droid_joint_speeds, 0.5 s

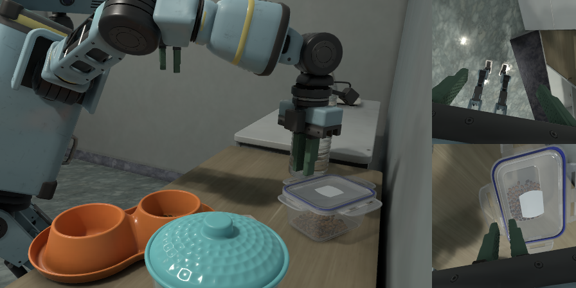R joints 0 118 -3 65 -53 77 -25, 416 -691 103, 1 0 -100, 2 -100 0, 16. L joints 140 10 -86 87 -65 99 -100, 432 -13 232, 0 0 -100, 0 -100 0, 110. Torso joints 434. Camera -34 -1111 329, 49 82 -30, 86 -51 3

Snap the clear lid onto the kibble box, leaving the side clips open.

[0.29, 0.08, -0.10, 0.07, 0.00, 0.18, 0.04, 0.36, 0.00, 0.00, 0.00, 0.00, 0.00, 0.00, 0.00, 0.00, 0.000]
